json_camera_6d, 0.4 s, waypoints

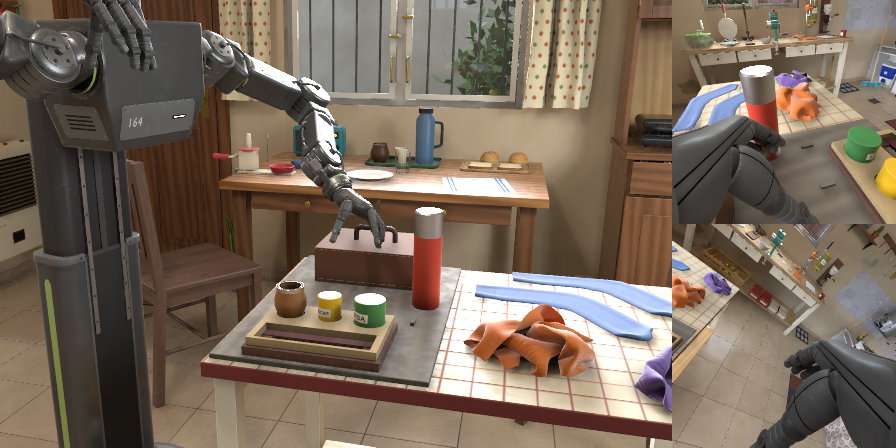R -268 -200 811, 0 96 27, 88 13 -47, 81, tips 13 -10 103, 18 89 104, 3 90 105, -11 90 102, -24 88 86. L 39 31 1337, -12 92 -36, -98 -5 18, 78, tips 12 6 105, 17 -85 106, 4 -85 105, -11 -85 102, -23 -83 88. Base. Camera 1305, 0 -96 -26
{"right": {"position": [-0.268, -0.200, 0.811], "rotation": [0.484, -0.232, 0.844, 0.875, 0.130, -0.466], "gripper": 0.081, "thumb": [0.013, -0.010, 0.103], "index": [0.018, 0.089, 0.104], "middle": [0.003, 0.090, 0.105], "ring": [-0.011, 0.090, 0.102], "little": [-0.024, 0.088, 0.086]}, "left": {"position": [0.039, 0.031, 1.337], "rotation": [-0.147, -0.379, -0.913, -0.982, -0.054, 0.181], "gripper": 0.078, "thumb": [0.012, 0.006, 0.105], "index": [0.017, -0.085, 0.106], "middle": [0.004, -0.085, 0.105], "ring": [-0.011, -0.085, 0.102], "little": [-0.023, -0.083, 0.088]}, "base": [0.000, 0.000, 0.000]}

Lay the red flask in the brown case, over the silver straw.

{"right": {"position": [-0.268, -0.200, 0.812], "rotation": [0.484, -0.232, 0.844, 0.875, 0.130, -0.466], "gripper": 0.081, "thumb": [0.013, -0.010, 0.103], "index": [0.018, 0.089, 0.104], "middle": [0.003, 0.090, 0.105], "ring": [-0.011, 0.090, 0.102], "little": [-0.024, 0.088, 0.086]}, "left": {"position": [0.165, 0.003, 1.366], "rotation": [0.092, -0.661, -0.745, -0.986, 0.042, -0.159], "gripper": 0.078, "thumb": [0.012, 0.006, 0.105], "index": [0.017, -0.085, 0.106], "middle": [0.004, -0.085, 0.105], "ring": [-0.011, -0.084, 0.102], "little": [-0.024, -0.084, 0.088]}, "base": [0.000, 0.000, 0.000]}
